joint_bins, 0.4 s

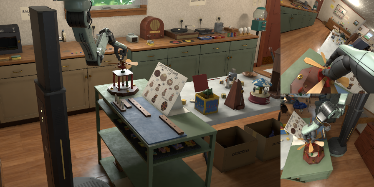R joints -51 34 80 -32 -88 52, 586 474 1072, 7 5 -100, 99 -12 6, 0, tips 20 43 149, 22 68 151, 8 54 75, -13 52 68. Torso joints 786. Base. Camera -529 -1707 1772, 47 79 -38, 86 -51 1

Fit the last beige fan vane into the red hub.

130 126 129 132 131 120 0 128 128 128 128 128 128 128 128 128 128 128 128 128 128 128 128
